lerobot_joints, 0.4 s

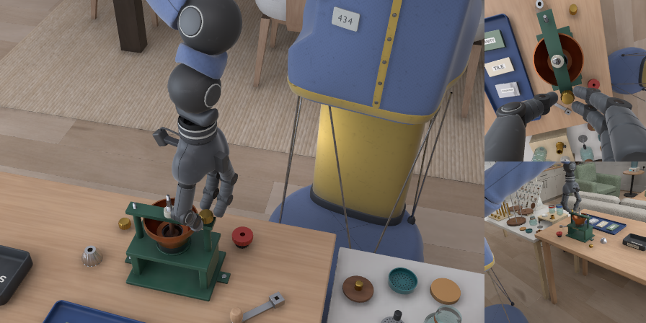R joints 125 29 -118 108 -71 25 -6, 732 -122 185, 0 1 -100, -99 15 0, 25, tips 0 -25 177, 15 23 178, -15 23 178. Torso joints 525. Camera 1332 227 925, -68 -31 -67, -41 91 0
{"j1.pos": 124.6, "j2.pos": 29.0, "j3.pos": -118.1, "j4.pos": 107.9, "j5.pos": -70.9, "j6.pos": 25.1, "j7.pos": -5.9, "grip.pos": 16, "thumb_x.pos": 0.0, "thumb_y.pos": -24.5, "thumb_z.pos": 176.6, "index_x.pos": 15.2, "index_y.pos": 23.2, "index_z.pos": 177.8, "middle_x.pos": -15.2, "middle_y.pos": 22.8, "middle_z.pos": 177.7, "t1.pos": 525.4}

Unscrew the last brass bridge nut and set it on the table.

{"j1.pos": 122.0, "j2.pos": 30.0, "j3.pos": -114.2, "j4.pos": 107.7, "j5.pos": -74.9, "j6.pos": 23.6, "j7.pos": 38.9, "grip.pos": 17, "thumb_x.pos": 0.0, "thumb_y.pos": -23.9, "thumb_z.pos": 176.5, "index_x.pos": 15.2, "index_y.pos": 22.8, "index_z.pos": 177.8, "middle_x.pos": -15.2, "middle_y.pos": 22.9, "middle_z.pos": 177.6, "t1.pos": 526.0}
